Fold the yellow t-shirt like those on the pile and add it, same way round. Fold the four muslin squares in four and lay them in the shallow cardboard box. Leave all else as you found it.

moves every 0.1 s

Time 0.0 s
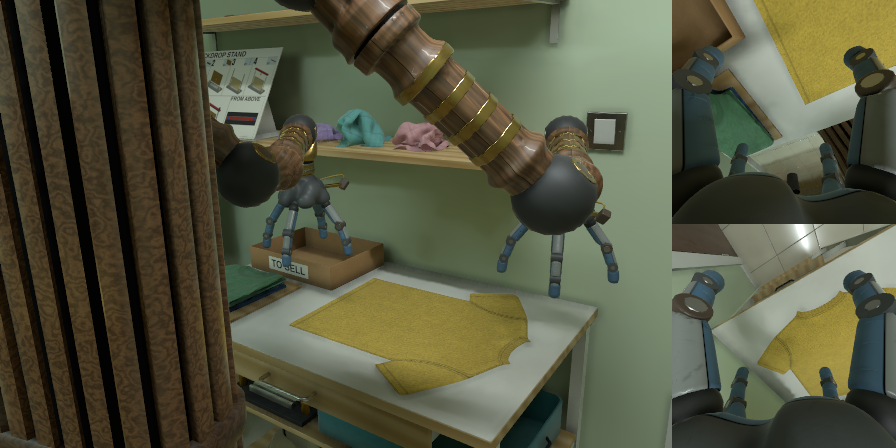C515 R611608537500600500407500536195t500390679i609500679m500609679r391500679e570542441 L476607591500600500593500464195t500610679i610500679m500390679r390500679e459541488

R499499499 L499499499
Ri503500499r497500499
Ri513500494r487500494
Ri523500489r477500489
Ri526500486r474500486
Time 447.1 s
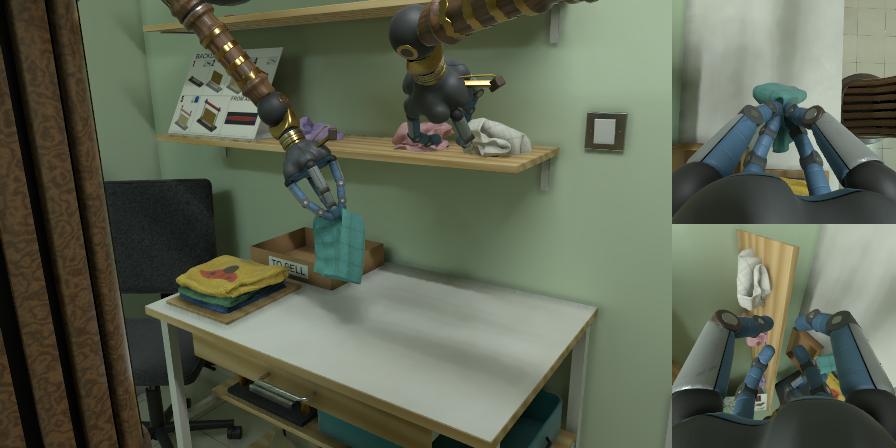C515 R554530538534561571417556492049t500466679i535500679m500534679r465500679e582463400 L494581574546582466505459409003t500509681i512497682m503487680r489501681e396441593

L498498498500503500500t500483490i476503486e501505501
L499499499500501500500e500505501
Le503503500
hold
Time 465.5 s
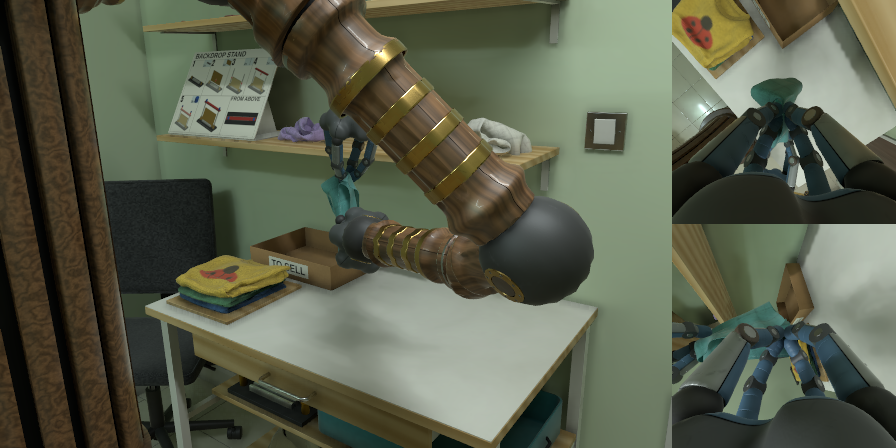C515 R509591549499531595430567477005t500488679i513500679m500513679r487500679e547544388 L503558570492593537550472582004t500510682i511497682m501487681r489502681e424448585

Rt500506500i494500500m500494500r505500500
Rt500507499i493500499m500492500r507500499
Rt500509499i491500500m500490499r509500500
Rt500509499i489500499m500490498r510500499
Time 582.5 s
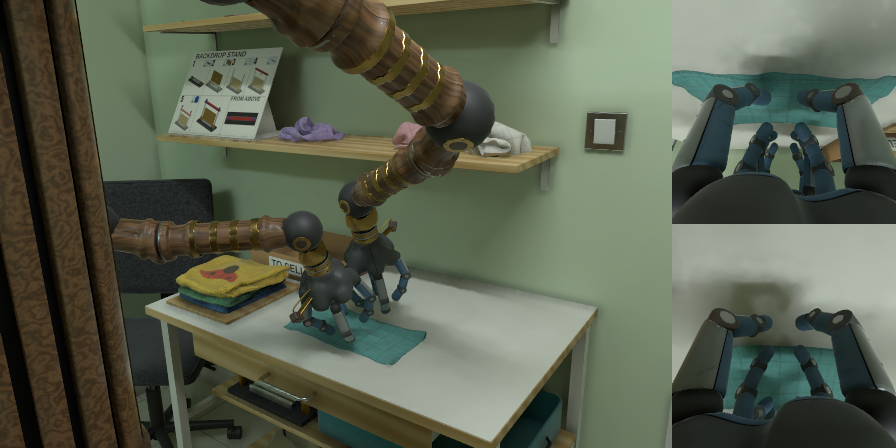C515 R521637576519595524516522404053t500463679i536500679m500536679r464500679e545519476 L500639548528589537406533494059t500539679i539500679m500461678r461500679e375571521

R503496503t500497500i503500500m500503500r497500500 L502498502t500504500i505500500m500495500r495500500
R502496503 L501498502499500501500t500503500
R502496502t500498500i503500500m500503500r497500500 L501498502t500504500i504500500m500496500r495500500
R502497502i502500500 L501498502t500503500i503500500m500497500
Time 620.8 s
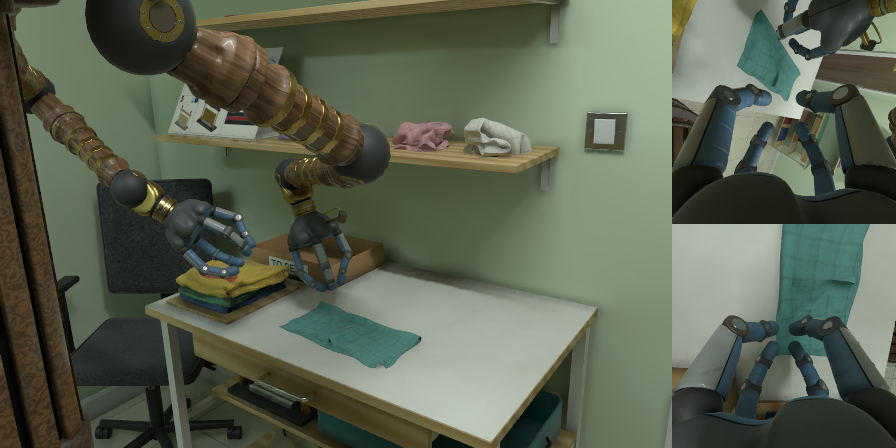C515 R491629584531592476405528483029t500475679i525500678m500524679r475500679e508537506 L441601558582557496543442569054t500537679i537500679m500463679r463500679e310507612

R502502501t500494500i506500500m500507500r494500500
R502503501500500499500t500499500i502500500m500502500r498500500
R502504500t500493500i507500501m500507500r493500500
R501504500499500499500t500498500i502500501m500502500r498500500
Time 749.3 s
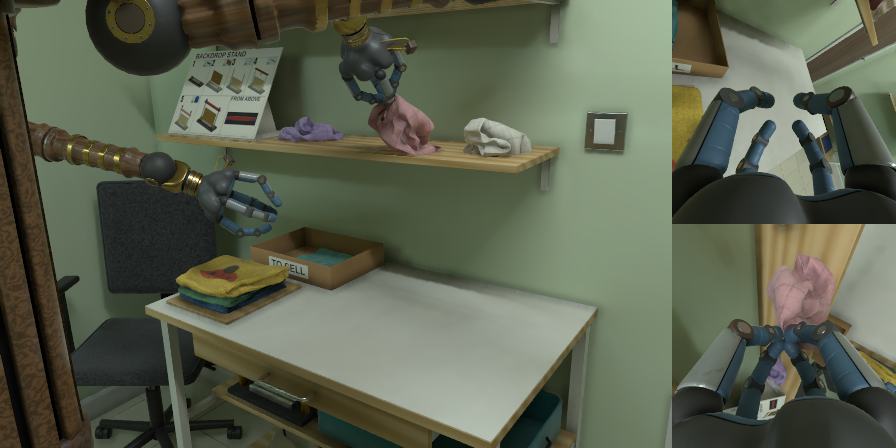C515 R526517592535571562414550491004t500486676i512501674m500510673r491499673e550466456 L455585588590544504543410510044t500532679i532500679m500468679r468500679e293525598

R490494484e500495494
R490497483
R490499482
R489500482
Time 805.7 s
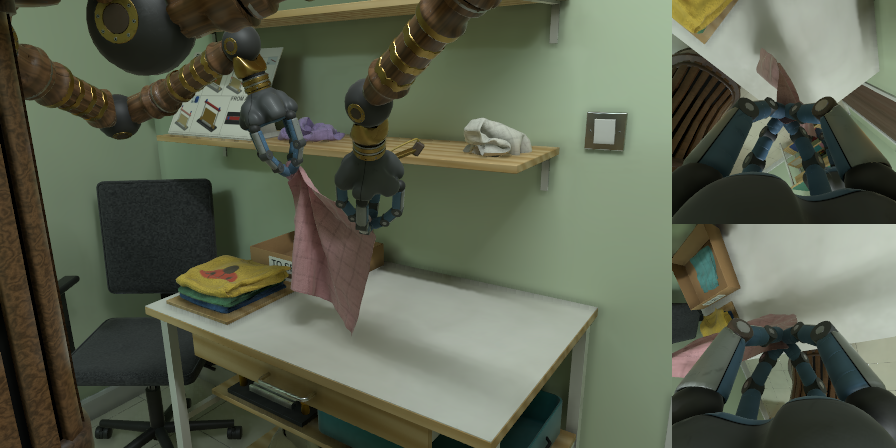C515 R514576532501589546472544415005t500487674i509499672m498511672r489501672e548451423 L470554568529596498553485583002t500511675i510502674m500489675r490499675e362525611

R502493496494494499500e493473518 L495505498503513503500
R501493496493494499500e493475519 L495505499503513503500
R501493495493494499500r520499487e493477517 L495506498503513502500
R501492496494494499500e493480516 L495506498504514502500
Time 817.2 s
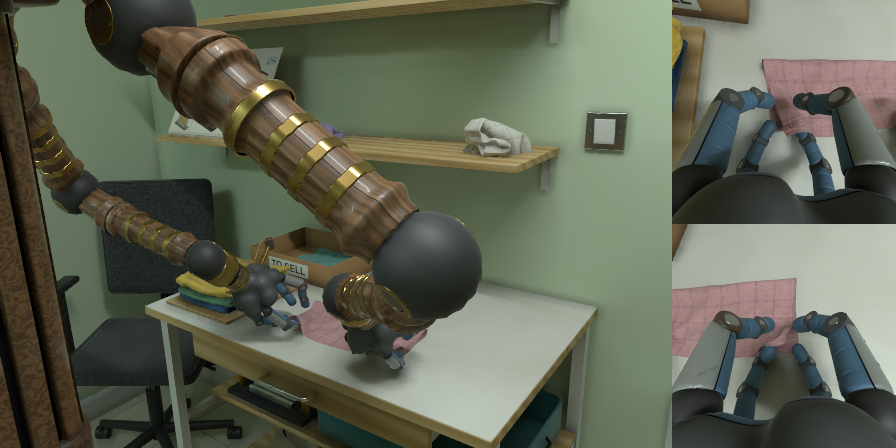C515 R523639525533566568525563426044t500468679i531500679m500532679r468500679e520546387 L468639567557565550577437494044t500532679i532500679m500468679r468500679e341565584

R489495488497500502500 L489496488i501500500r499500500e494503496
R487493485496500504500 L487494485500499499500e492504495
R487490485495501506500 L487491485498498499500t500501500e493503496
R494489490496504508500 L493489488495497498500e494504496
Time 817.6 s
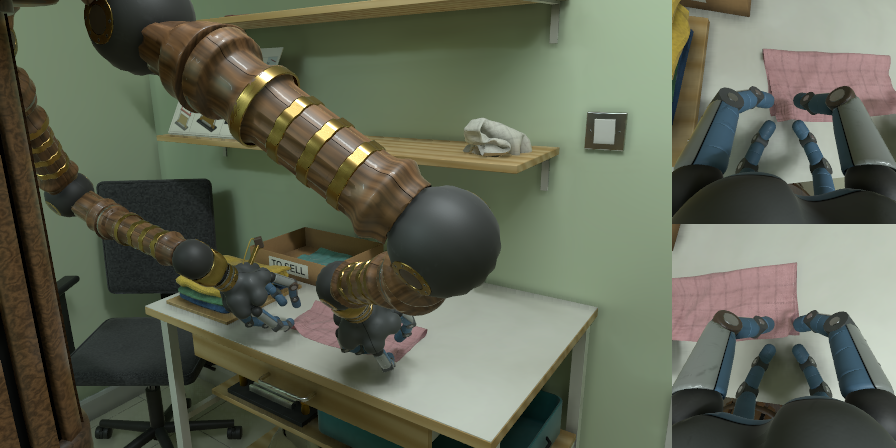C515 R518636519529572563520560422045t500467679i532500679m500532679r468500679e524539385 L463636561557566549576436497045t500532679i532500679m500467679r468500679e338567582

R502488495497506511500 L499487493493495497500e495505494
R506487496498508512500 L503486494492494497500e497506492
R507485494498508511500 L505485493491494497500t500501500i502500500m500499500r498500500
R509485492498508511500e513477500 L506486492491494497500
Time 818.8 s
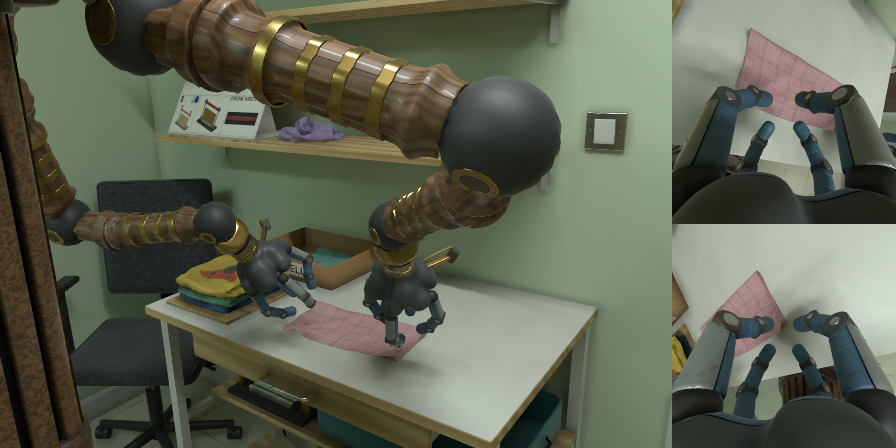C515 R529622510511586549459549423045t500467679i532500679m500532679r468500679e535514384 L475623550551576541562435543051t500535679i535500679m500465679r465500679e343579565

R507492496500511508500 L513496489494493499500e515515472
R507492496500511508500 L514495490494493499500
R506492495500511509500 L514495490494492499500t500501500i501500500m500499500r499500500
R507492496500511509500e499496496 L515496490494492499500
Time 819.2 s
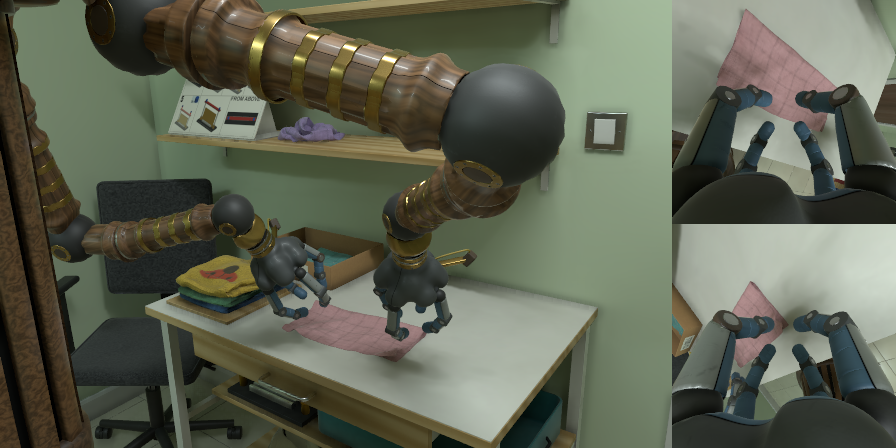C515 R532619508508588548440542432045t500467679i532500679m500532679r468500679e535511382 L482622546547579539556439556052t500536679i536500679m500464679r464500679e350585553

R507492496500511509500e498498496 L515496490494493499500
R506493496501511509500e500494498 L515496489494493499500
R506493496501510508500e500494498 L515497490494493499500t500501500i501500500m500499500r499500500
R506493497500510508500 L515497491494493499500
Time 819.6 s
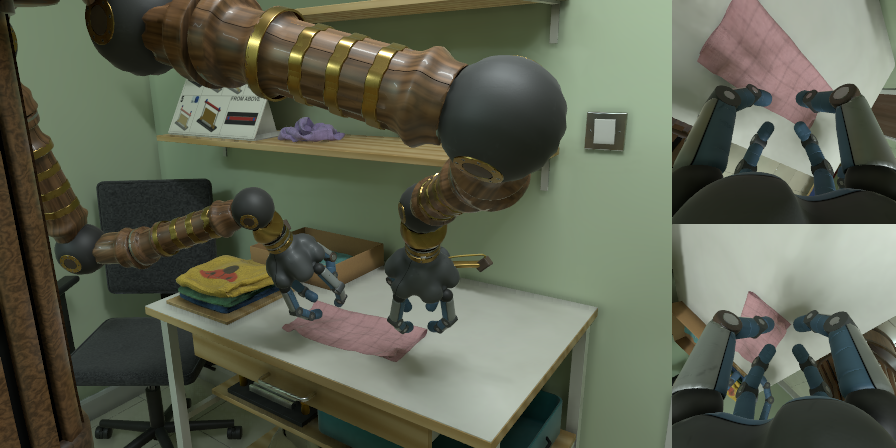C515 R536616507503588547424533444045t500467679i532500679m500532679r468500679e534510380 L489621542543583535549445568054t500537679i537500679m500463679r463500679e359588543

R506493497500511509500 L514497491494492499500
R505494497500511509500 L514498491494492499500
R505494497500511508500 L514498492494493499500i501500500m500499500r499500500
R505493497500511508500 L513498493495493499500
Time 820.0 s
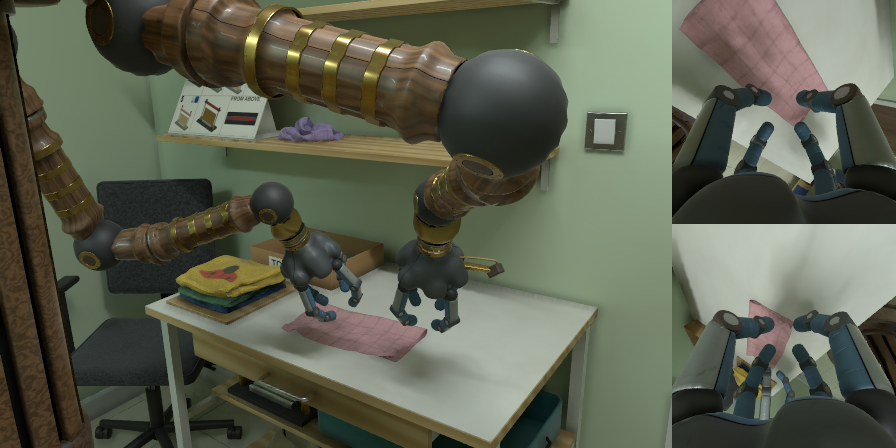C515 R539613506500588547412522458045t500467679i532500679m500532679r468500679e534508378 L496620538540586533539452578055t500537679i538500679m500463679r462500679e369587543

R504493497501511509500 L512498493495493499500
R504494497501511509500 L511498494496494499500
R505494497501511508500 L511500494497495499500
R504493497501511508500 L512500495497495499500
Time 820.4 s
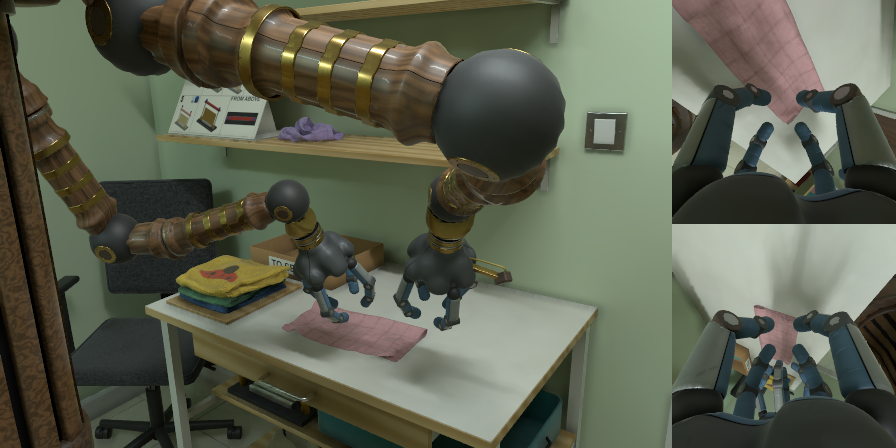C515 R541611504496588548404509475045t500467679i532500679m500532679r468500679e532508376 L502621535537587532531456584055t500537679i538500679m500462679r462500679e378584544

R503494497500511508500 L511501495496495500500t500501500m500499500
R504494498500511508500 L511501496497495500500
R504494498501511508500 L512501496497495499500
R504494497501511508500 L512502497497495499500
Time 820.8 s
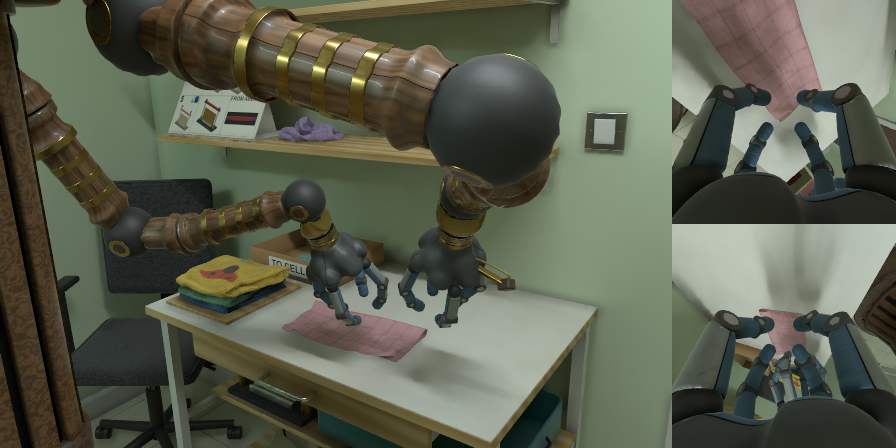C515 R543609503493587549400496492045t500467679i532500679m500532679r468500679e531509373 L508622534535589530524460589057t500538679i538500679m500461679r462500679e385581545

R503494497501511509500 L511502497497495500500
R503494498501511509500 L511503497497495500500
R504494498501511508500 L512503498497495499500t500501500i501500500r499500500
R503495498501511508500 L511504498497495499500
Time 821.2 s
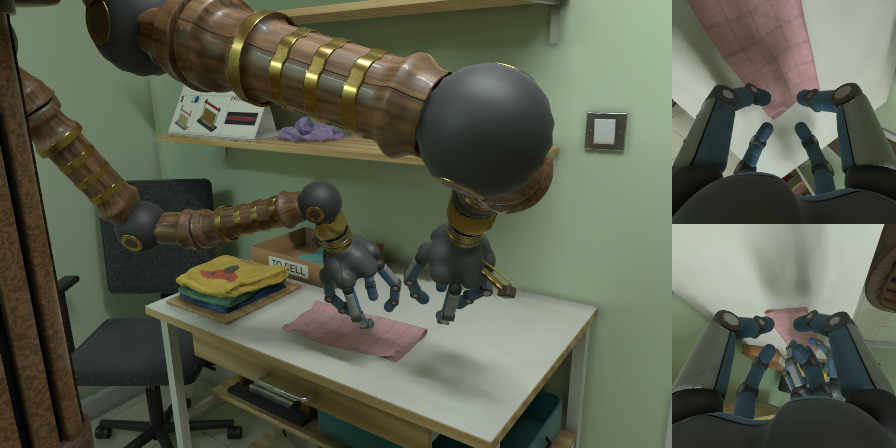C515 R546606502490585552402483509045t500467679i532500679m500532679r468500679e528511371 L513624533532590529517465592058t500539679i538500679m500461679r462500679e392578545

R503495498501511508500 L511504499497495500500
R503494498501511508500 L512504499497495500500
R503494498501511508500 L511505499497494499500i501500500m500499500r499500500
R502495498501511508500 L510506499497495499500
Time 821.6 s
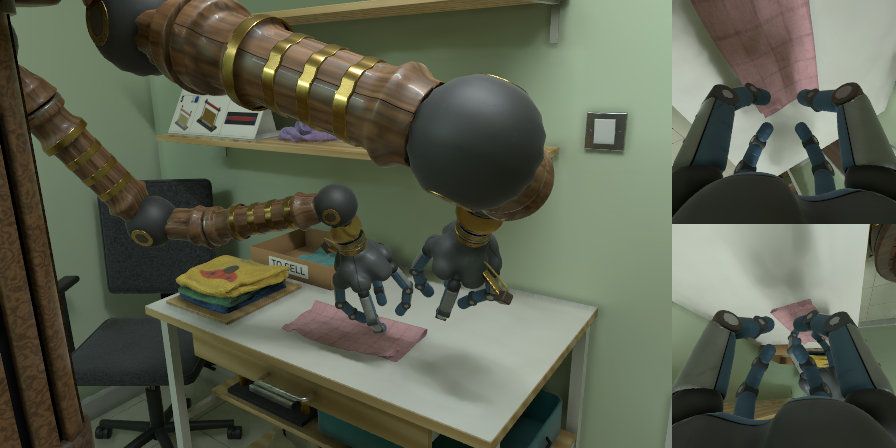C515 R547604502488583555408470526045t500467679i532500679m500532679r468500679e526513369 L519626532530591528508469595059t500539679i539500679m500461679r461500679e398575544

R502495498500511508500 L510505501497495500500
R501495499500510508500 L509505501497495500500
R501496499501508506500 L508504500498496499500
R501497499501506504500 L506503501499497499500
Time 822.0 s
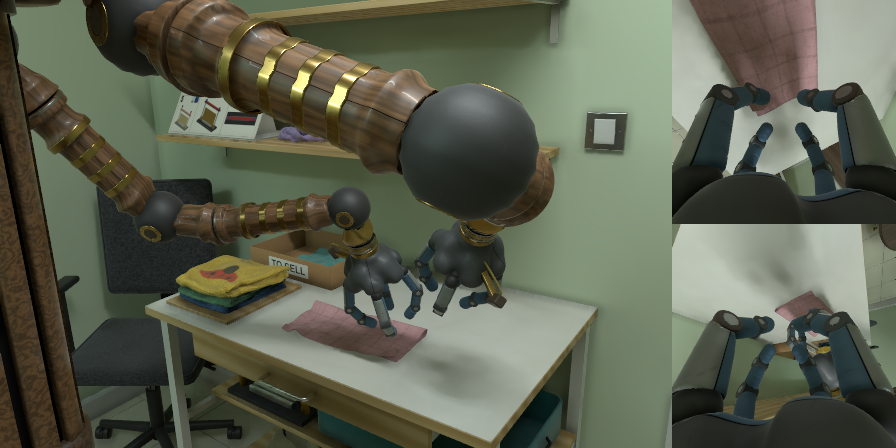C515 R549603501487581557416461538045t500467679i532500679m500532679r468500679e524514367 L523629533528592526502472596059t500539679i540500679m500461679r460500679e403572543

R500498499500505503500 L503502500499498500500
R499499499500502502500
hold
hold
hold
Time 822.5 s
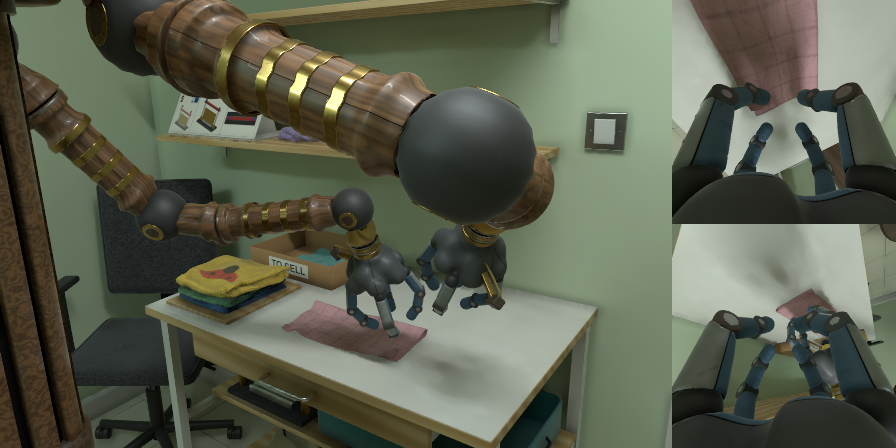C515 R549603501487581557418458540045t500467679i532500679m500532679r468500679e524515367 L524630533528593526500473596059t500539679i540500679m500460679r460500679e404571543

L499502500
L500506500
L500510501
L500513501
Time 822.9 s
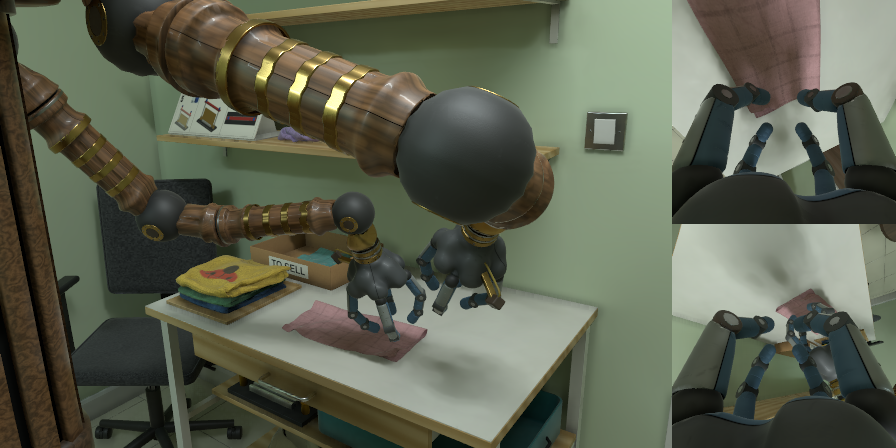C515 R549603501487581557418458540045t500467679i532500679m500532679r468500679e524515367 L524632533528593526500473596059t500539679i540500679m500460679r460500679e404571542

L501515501
L501514501499500500500
L500512501
L500510501
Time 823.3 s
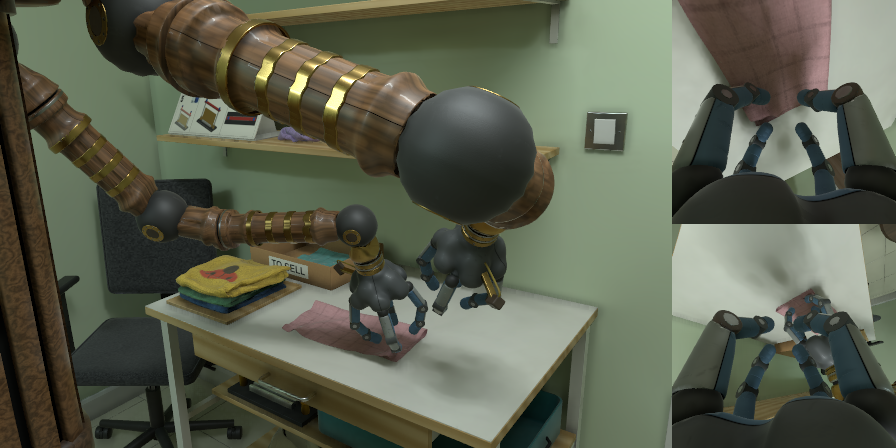C515 R549603501487581557418458540045t500467679i532500679m500532679r468500679e524515367 L525639534527593525500474596059t500539679i540500679m500460679r460500679e404572541

L500508500
L499505500
L499502500
hold
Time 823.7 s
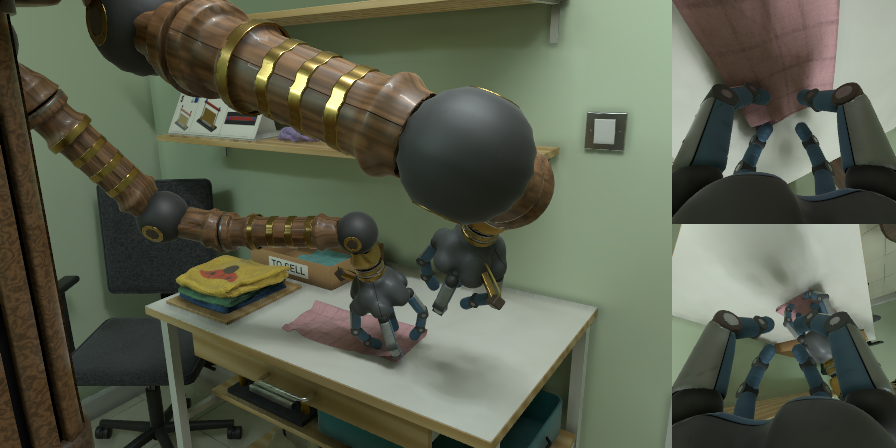C515 R549603501487581557418458540045t500467679i532500679m500532679r468500679e524515367 L526642534527593525500474596059t500539679i540500679m500460679r460500679e405572541

hold
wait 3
L498502500
L498504500
L499505500
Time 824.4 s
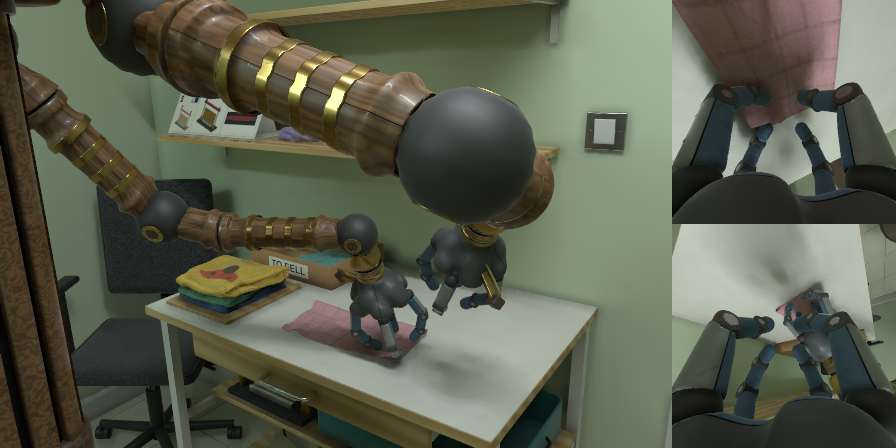C515 R549603501487581557418458540045t500467679i532500679m500532679r468500679e524515367 L526643534527593525501474596058t500539679i538500678m500461678r460500679e405572541

L499505500
L499506500
L499507500m501498501
L498507501i504498502m501497502
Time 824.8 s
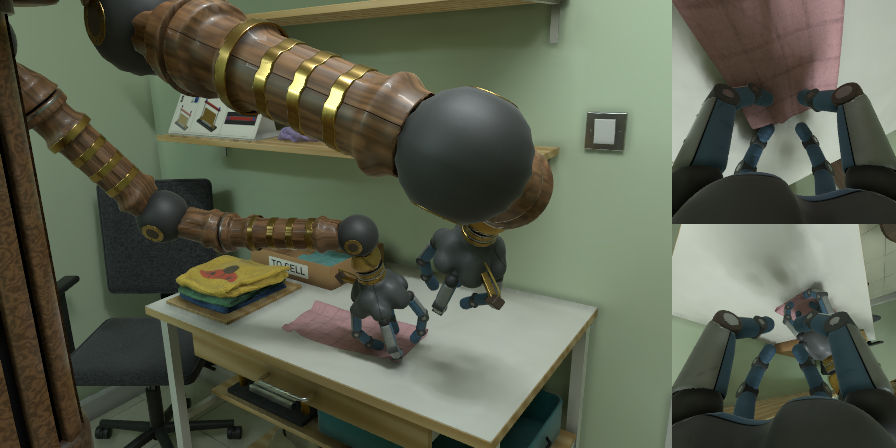C515 R549603501487581557418458540045t500467679i532500679m500532679r468500679e524515367 L526644533527593525501474597056t500539679i536502677m499464677r460500679e405571541

L498507501i506497503m502495503
L498508501i507497503m502494503
Li508496504
Li509496504m503492504
L499508501501500499500i510496504
Li510495505m504491504
L498509501i511495505m503490504
Lt500498500i505497504m502495503r502500500
L497510500t500497499i500498500m501501500r505500498
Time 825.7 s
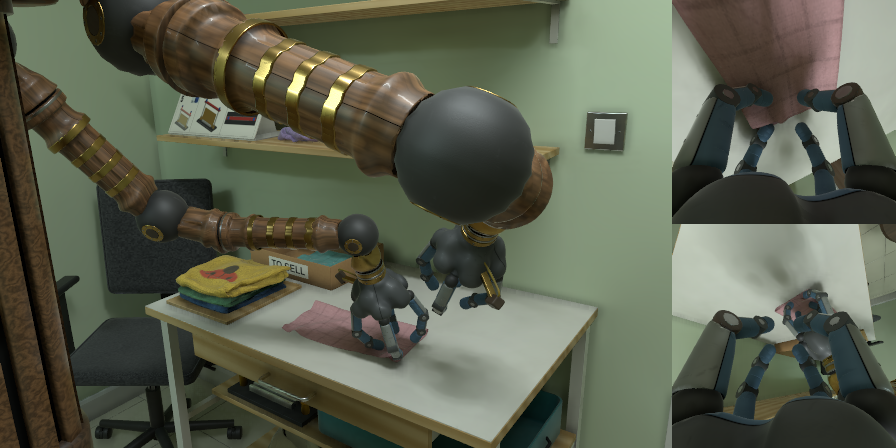C515 R549603501487581557418458540045t500467679i532500679m500532679r468500679e524515367 L526643534527593524501474597055t500539679i536501677m499464678r461500679e405571541

Lt500493498i494499498m501507498r511500496
L497510500t500489495i488498495m501514495r517500493
L497507499t500488495i488498496m502513495r517500493
R498498500 L497505499t500486493i484498493m502517492r520500490
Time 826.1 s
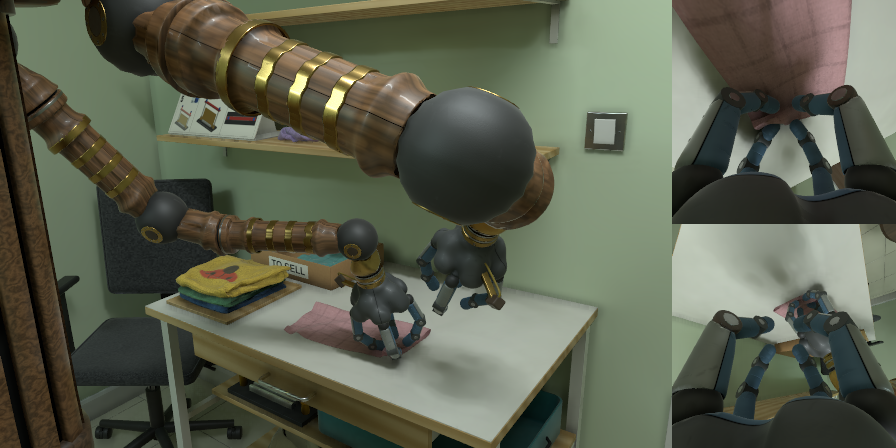C515 R549603501487581557418458540045t500467679i532500679m500532679r468500679e524515367 L525646533527593525501474597029t500527674i522502671m499478672r477500673e405572540

L497502499t500492497i491498497m501509496r511500495
L497501498t500508507i513499509m500486509r487500509
L497500498t500507505i508499506m501491507r493500506
L497501499t500495498i495499499m501506499r508500497
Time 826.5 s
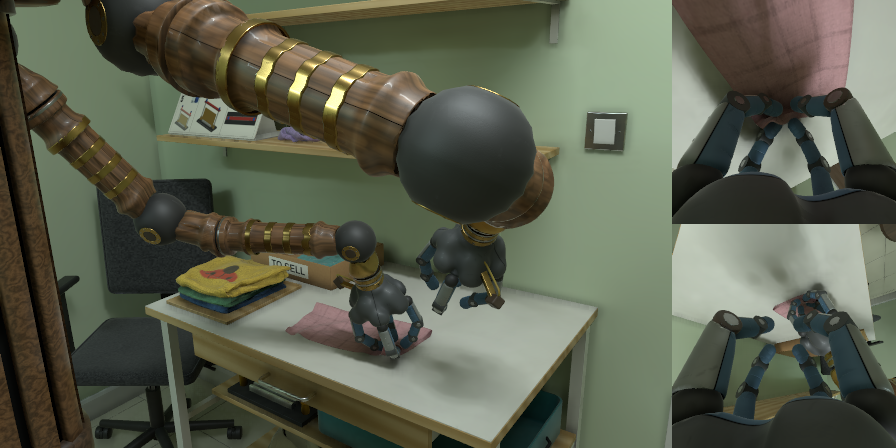C515 R549602501487581557418458540045t500467679i532500679m500532679r468500679e524515367 L525646533528593525500474596027t500528677i519501673m499481673r476500676e404573540

L497504499t500487493i487499494m501513494r519500490
L497504499t500504503i511498507m501489507r494500504
Lt500506506
L497502499r488499506
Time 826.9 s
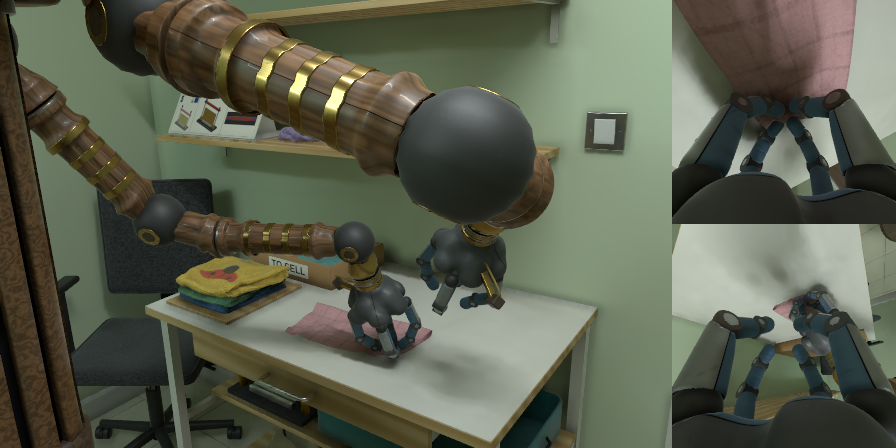C515 R549602501487581557418458540045t500467679i532500679m500532679r468500679e524515367 L525646532528593525500474596022t500526677i516502673m499484673r478500676e403573540

L496505499t500498501m501488506
L496507499t500498499i507498504m502494504r503500499
L496507498t500493496i498498500m502503500r513500495
L496507498t500487493i489498495m502512495r522500489
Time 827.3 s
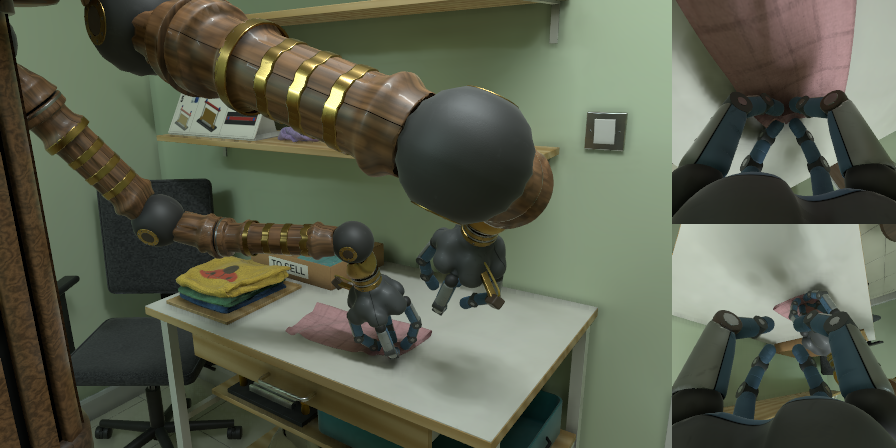C515 R549603501487581557418458540045t500467679i532500679m500532679r468500679e524515367 L524646532528593525500474596018t500523677i515503672m497485673r478500677e403573540

L496506499t500486493i487497494m503513493r521500488
L497505500t500485491i482497489m502518488r524500484
L497504500t500488493
L496505499r523499485
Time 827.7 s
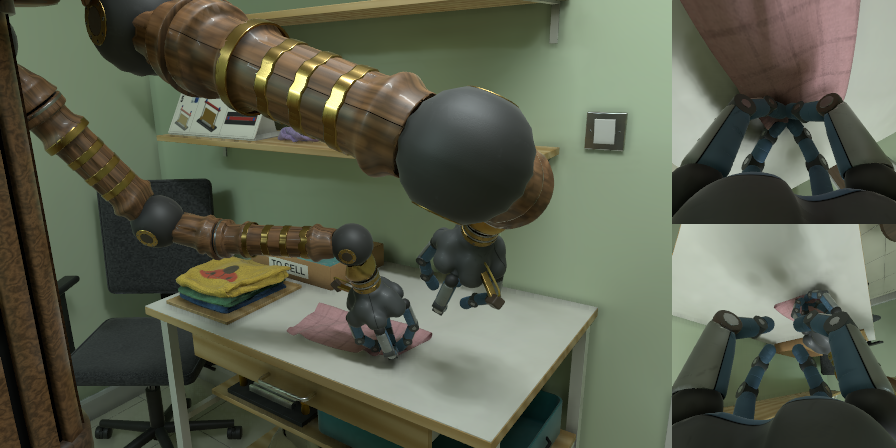C515 R549602501487581557418458540045t500467679i532500679m500532679r468500679e524515367 L524647531528593525500474596004t500513673i510504670m497489671r485501674e402574539

hold
hold
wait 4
L496502500
L496499500
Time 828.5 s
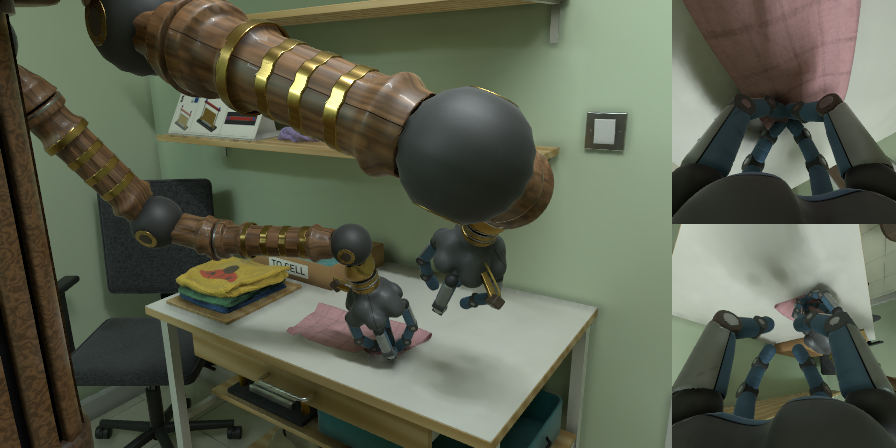C515 R549603501487581557418458540045t500467679i532500679m500532679r468500679e524515367 L523647531528593525500474596004t500513673i511504670m498489671r485501674e402574539

L497495500
L498490500t500489493i483496489m502518489r523499485
L498487500
L498487500
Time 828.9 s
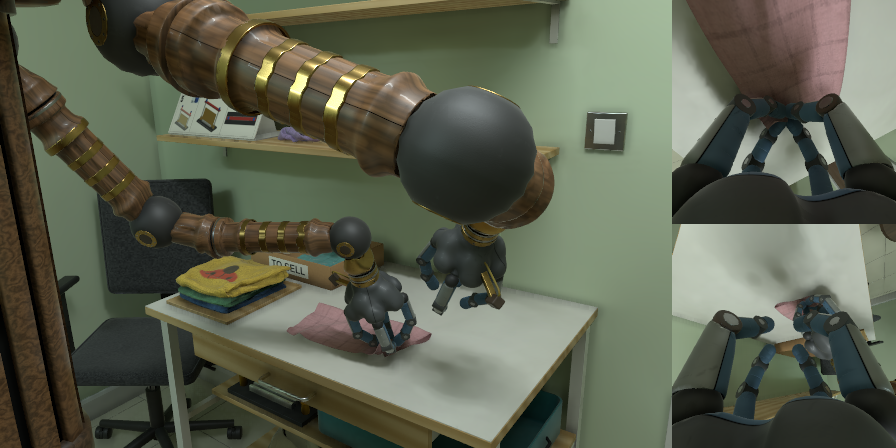C515 R549602501487581557418458540045t500467679i532500679m500532679r468500679e524515367 L523643531528593525500474596004t500513673i511504671m498489671r485501674e402574540

L499487500i482496489
L499487501t500488493
L499487501r523499484
L498487500m502519488r524499484
